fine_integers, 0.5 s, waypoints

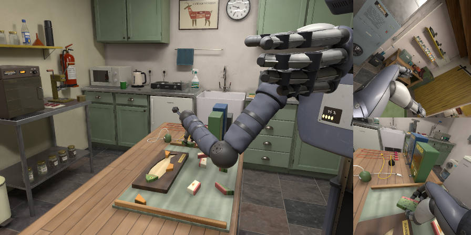R 143 -678 909, 6 -40 -91, -98 -18 2, 17, tips 15 25 124, 15 70 125, 6 44 63, -10 42 57, -22 41 52. L 572 78 1370, 77 -63 -1, -63 -77 12, 96, tips 15 12 123, 21 -106 124, 4 -106 125, -13 -107 122, -28 -104 102. Base. Camera 826 288 1358, -51 -82 -26, -85 53 1
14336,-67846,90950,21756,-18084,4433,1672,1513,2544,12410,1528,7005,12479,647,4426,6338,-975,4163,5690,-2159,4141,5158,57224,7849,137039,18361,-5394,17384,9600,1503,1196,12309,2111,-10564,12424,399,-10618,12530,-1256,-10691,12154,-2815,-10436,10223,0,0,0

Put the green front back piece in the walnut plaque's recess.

18900,-65660,91304,25240,-13820,5259,187,1593,3564,12182,1620,6005,12245,646,4502,6268,-1061,4226,5568,-2130,4144,5146,57212,7849,137042,18356,-5400,17384,9600,1501,1195,12310,2112,-10562,12425,399,-10616,12531,-1257,-10692,12153,-2816,-10435,10223,2,0,2
